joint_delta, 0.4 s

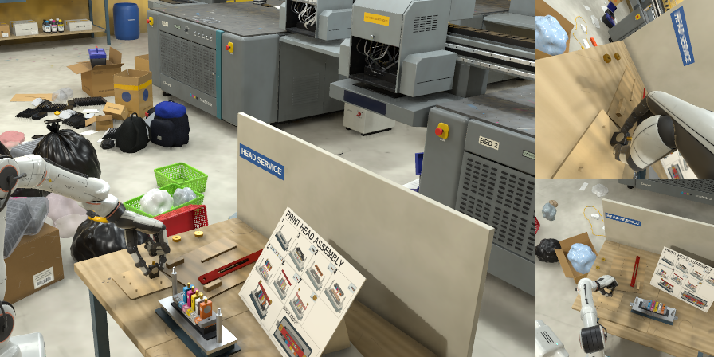R joints -48 9 115 -71 57 44, 519 281 39, 12 -43 -89, 96 26 0, 12, tips 21 42 176, 22 89 178, 9 61 104, -14 57 93, -30 55 84. Torso joints 364. Base. Camera 229 -1426 1055, 33 86 -39, 94 -35 3

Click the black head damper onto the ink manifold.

R502483487515519461488t503526491i504475491m500500492r500500493l501502495 B500500500
